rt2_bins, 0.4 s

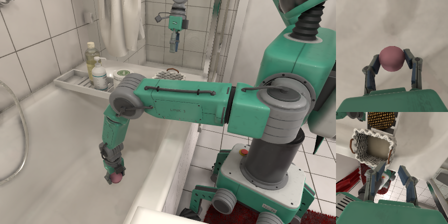R 526 -38 802, -7 21 -97, 29 -93 -22, 34. L 559 347 294, 7 -5 -100, -23 -97 3, 56. Base. Camera 32 749 1134, 44 -68 -59, -82 -57 4

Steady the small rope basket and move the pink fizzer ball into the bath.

0 128 128 128 128 128 128 180 130 129 80 128 128 128 141 128 128 128
